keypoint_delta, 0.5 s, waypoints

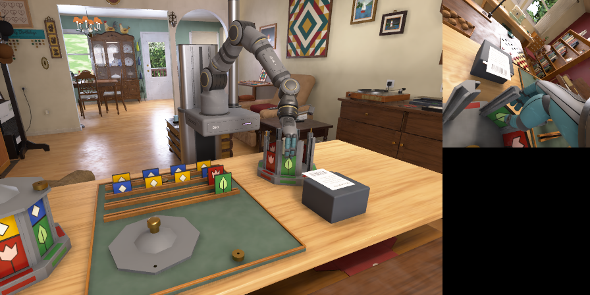R 210 282 771, 0 100 -3, -23 -3 -97, 18, tips 13 24 104, 18 55 105, 4 55 105. Base. Camera 381, -1 32 95, 100 2 0

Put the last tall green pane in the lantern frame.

R492419496t501500500i501500500m500500500 B500500500
